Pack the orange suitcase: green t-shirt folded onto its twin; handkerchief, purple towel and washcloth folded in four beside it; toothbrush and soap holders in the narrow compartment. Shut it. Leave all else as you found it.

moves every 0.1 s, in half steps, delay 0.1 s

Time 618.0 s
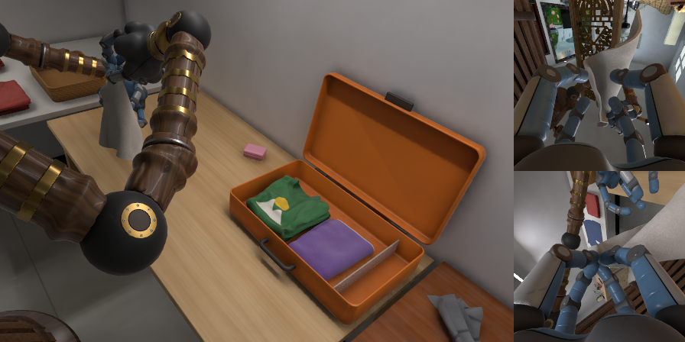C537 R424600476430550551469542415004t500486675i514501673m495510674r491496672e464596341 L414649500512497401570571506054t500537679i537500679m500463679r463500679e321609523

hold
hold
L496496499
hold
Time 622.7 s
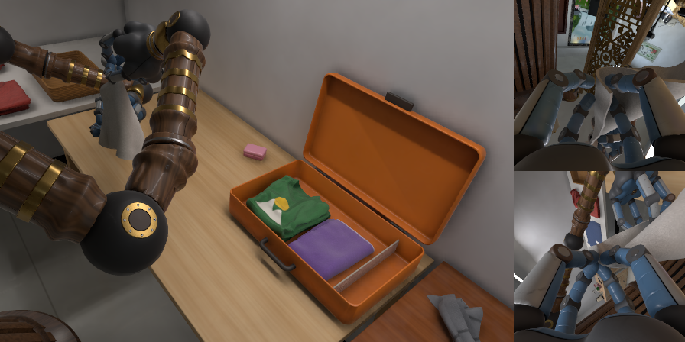C537 R423600476430551551469543415004t500486675i514501673m495510674r491496672e464596341 L411647480493490401546588487031t500526678i525500678m500475678r476500678e325611519

Lt500499500i499500500m500501500r501500500
Lt500496498i494500497m500506497r506500497
Lt500502502i504500503m500496503r496500503
Lt500499500i499500500m500501500r501500500
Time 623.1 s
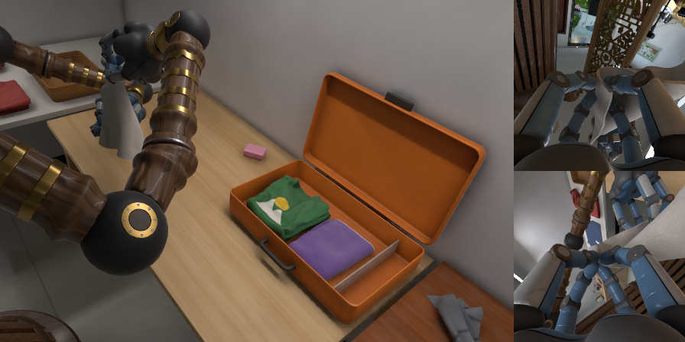C537 R423600476430551551469543415004t500486675i514501673m495510674r491496672e464596341 L411647480493490401546588487022t500522677i520500676m500481676r481500676e325611519

Lt500491496i488500494m500512494r512500494
Lt500501501i502500501m500498501r498500501
Lt500496498i494500497m500506497r506500497
Lt500491495i487500492m499514492r514499492
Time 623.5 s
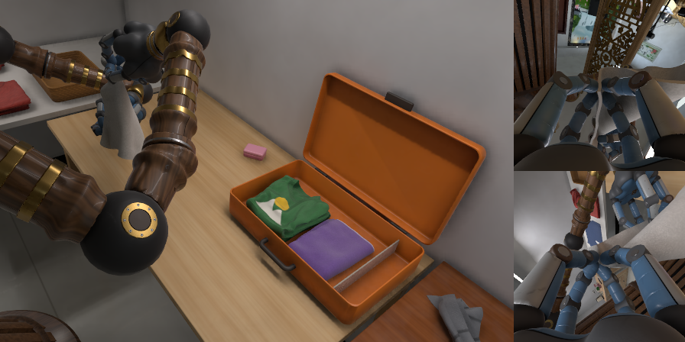C537 R423600476430551551469543415004t500486675i514501673m495510674r491496672e464596341 L411647480493490401546588487017t500519677i517500675m501483675r483500675e325611519

Lt500482489i475500484m500525484r525500484
hold
R499498499
Lt500488493m497520487
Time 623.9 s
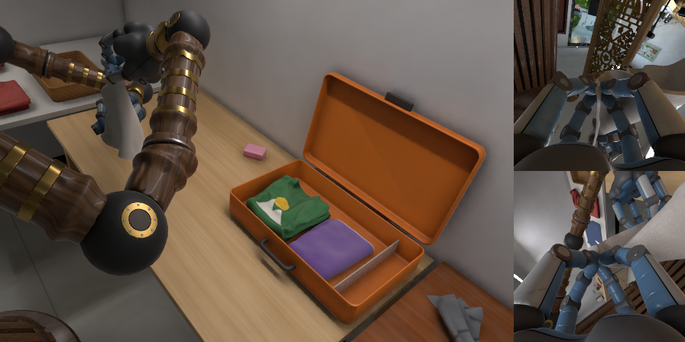C537 R423600476430551551469543415004t500486675i514501674m495510674r491496672e464596341 L411647480493490401546588487005t500513673i512498672m503488673r489503672e325611519

hold
hold
Li480502487r519497487
Lm498521486
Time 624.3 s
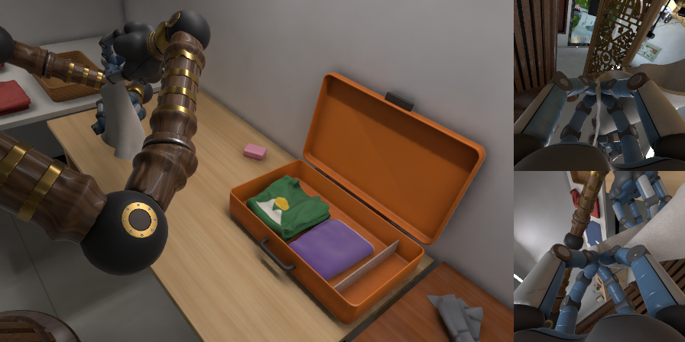C537 R423600476430551551469543415004t500486675i514501674m495510674r491496672e464596341 L411647480493490401546588487006t500513674i512498673m502488673r489503673e325611519

Lr520497487
hold
Lt500487492
Li479502487
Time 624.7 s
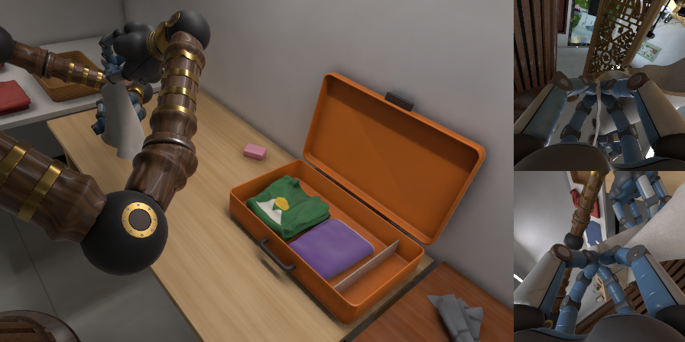C537 R423600476430551551469543415004t500486675i514501674m495510674r491496672e464596341 L411647480493490401546588487006t500513674i512498673m503488674r489502673e325611519

hold
hold
Li479502486r520498486
Lm498522485
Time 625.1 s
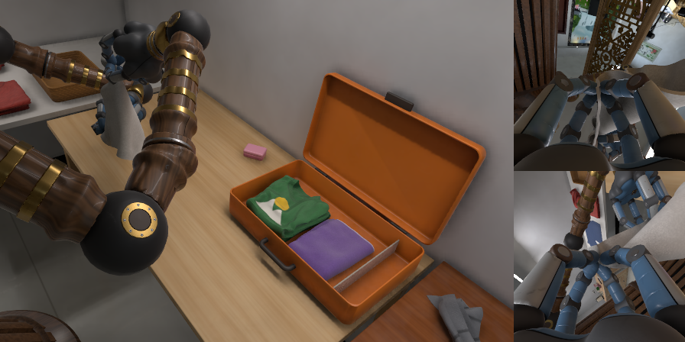C537 R423600476430551551469543415004t500486675i514501674m495510674r491496672e464596341 L411647480493490401546588487006t500513674i512498673m502488674r489502673e325611519

hold
hold
hold
hold
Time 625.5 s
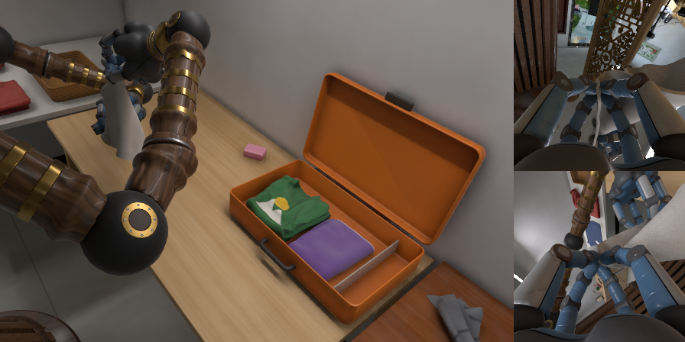C537 R423600476430551551469543415004t500486675i514501674m495510674r491496672e464596341 L411647480493490401546588487006t500513674i512498673m502488674r489503673e325611519

hold
hold
hold
hold
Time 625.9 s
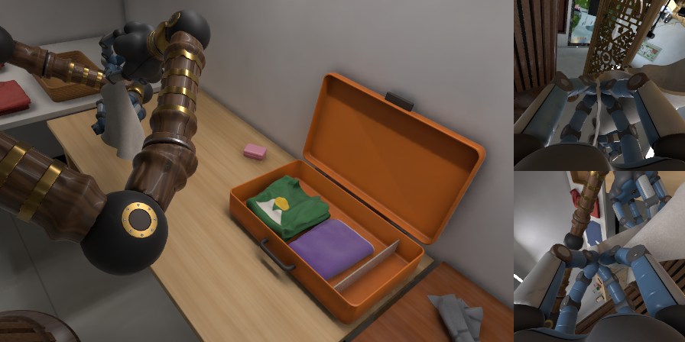C537 R423600476430551551469543415004t500486675i514501674m495510674r491496672e464596341 L411647480493490401546588487006t500513674i512498673m502488674r489503673e325611519

hold
hold
R499504499499498496500 L497502508507500499500
R497510497499498490500 L499506521513500499500
R497514497497498489500 L500508525516500496500
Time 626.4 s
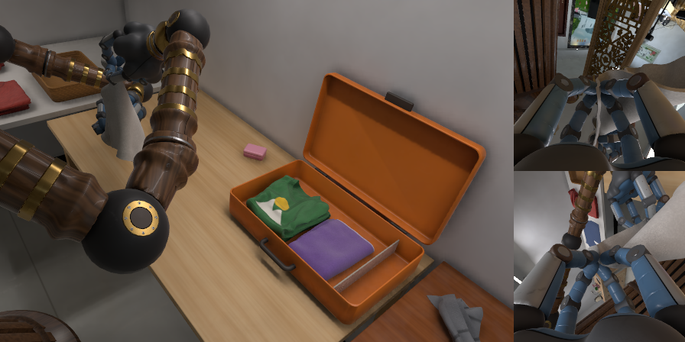C537 R424601476431553550471543415004t500486675i514501674m495510674r491496672e464596342 L411648481493493401546588490006t500513674i512498673m502488674r489503673e325611520

R499514496499498487500 L500506525517500494500
R499514496499498487500 L500506525518502496500
R499516496497498486500e513480504 L500506528520502494500
R497520494496498484500 L500506528521500496500
